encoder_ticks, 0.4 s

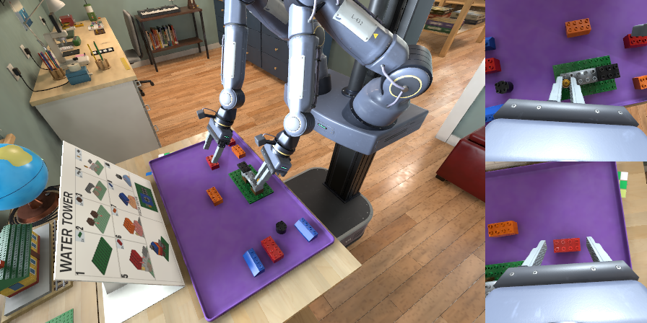R joints -14 58 -7 105 64 -21 121, 550 -116 63, 50 -3 -87, -5 -100 0, 80. L joints -50 71 -51 122 138 34 58, 468 105 71, 50 -14 -86, -27 -96 0, 14. Torso joints 534. Base. Camera 726 533 625, -31 -66 -69, -87 48 -7
1890,2704,1971,3239,2781,1809,3428,80,1477,2856,1463,3441,3618,2434,2702,14,534,0,0,2048

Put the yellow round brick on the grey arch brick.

1907,2722,1985,3232,2750,1796,3450,80,1481,2858,1467,3436,3613,2428,2705,0,534,0,0,2048
